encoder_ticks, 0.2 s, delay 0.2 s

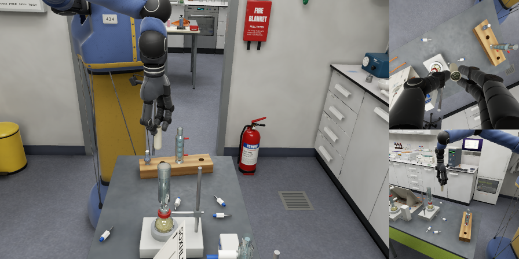R joints 109 13 -118 76 -71 28 20, 895 -25 370, -6 5 -100, -66 75 7, 13, tips 0 -18 176, 15 18 178, -15 17 178. Torso joints 813. Camera 1770 -252 838, -82 33 -47, 36 93 4
3294,2200,710,2910,1236,2363,2280,13,0,-18,176,15,18,178,-15,17,178,813

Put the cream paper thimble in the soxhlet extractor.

3302,2106,630,2675,1206,2483,2184,0,0,-10,173,15,10,175,-15,11,176,813
